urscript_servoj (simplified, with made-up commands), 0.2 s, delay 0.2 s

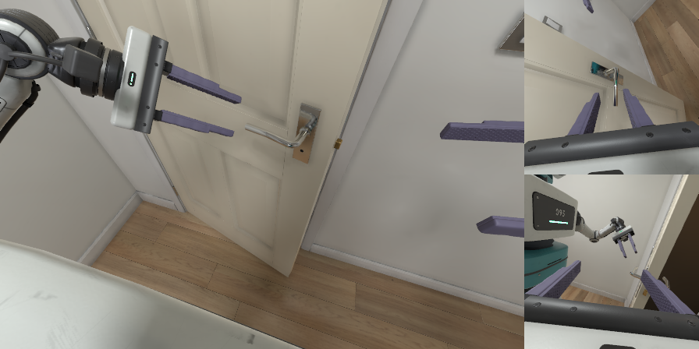R joints 26 47 -5 100 -43 89 -67, 387 -170 1110, -15 99 -7, 98 16 10, 128. L joints 21 64 0 130 -83 66 -64, 437 180 1081, 47 -70 -53, -74 1 -67, 49. Torso joints 351. Camera 143 23 1315, 60 19 -77, 31 -95 0
right: servoj([0.4557, 0.8270, -0.0905, 1.7519, -0.7435, 1.5454, -1.1631])
right: rq_move(0)
left: servoj([0.3724, 1.1225, 0.0078, 2.2703, -1.4544, 1.1541, -1.1123])
left: rq_move(158)
set_torso([0.351])

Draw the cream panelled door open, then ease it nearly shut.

left: servoj([0.6762, 1.0606, -0.2832, 2.2418, -1.5746, 1.2895, -1.1196])
